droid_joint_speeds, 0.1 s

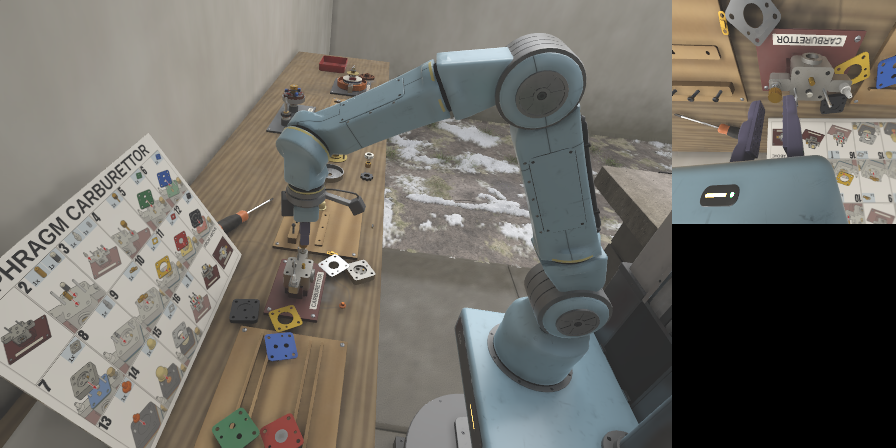R joints 0 23 -5 100 -17 68 -38, 544 -31 110, -1 0 -100, -24 97 0, 23. Torso joints 431. Camera 453 536 579, 5 -80 -60, -99 -12 8

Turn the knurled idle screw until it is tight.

[0.38, -0.03, 0.45, 0.05, -0.17, -0.01, -1.91, 0.69, 0.000]
